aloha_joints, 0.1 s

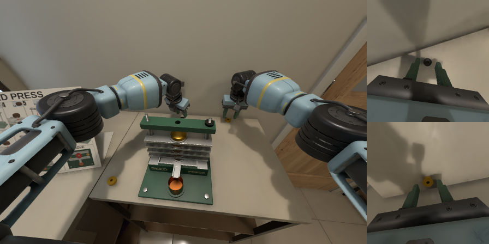R joints 117 11 -96 34 -88 79 -156, 719 -191 41, 14 0 -99, 1 100 0, 45. L joints 118 9 -100 51 92 -62 11, 716 62 43, 32 -19 -93, -51 -86 -1, 38. Torso joints 399. Base. Head 5 42. Camera 200 7 450, 74 7 -67, 9 -100 0
[2.060, 0.165, -1.737, 0.884, 1.604, -1.076, 0.199, 0.35, 2.041, 0.186, -1.677, 0.594, -1.544, 1.382, -2.715, 0.41, 0.399, 0.000, 0.000, 0.000, 0.088, 0.734]

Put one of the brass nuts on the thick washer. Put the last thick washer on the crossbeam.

[2.028, 0.161, -1.740, 0.875, 1.585, -1.050, 0.199, 0.35, 2.014, 0.174, -1.680, 0.571, -1.550, 1.356, -2.725, 0.41, 0.399, 0.000, 0.000, 0.000, 0.088, 0.734]
